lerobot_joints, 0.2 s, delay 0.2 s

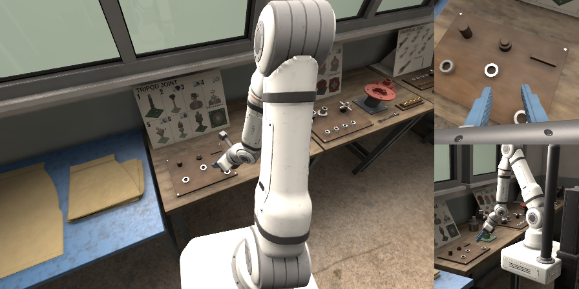R joints 8 28 146 125 32 9, 457 44 909, 45 38 -81, 64 -77 0, 39. Torso joints 548. Camera -1 136 1575, 63 -12 -76, -19 -98 0
{"j1.pos": 7.7, "j2.pos": 28.1, "j3.pos": 145.6, "j4.pos": 125.2, "j5.pos": 32.0, "j6.pos": 8.5, "grip.pos": 36, "t1.pos": 548.3}

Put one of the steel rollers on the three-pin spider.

{"j1.pos": 19.1, "j2.pos": 33.8, "j3.pos": 141.9, "j4.pos": 99.2, "j5.pos": 34.7, "j6.pos": 8.3, "grip.pos": 36, "t1.pos": 548.3}
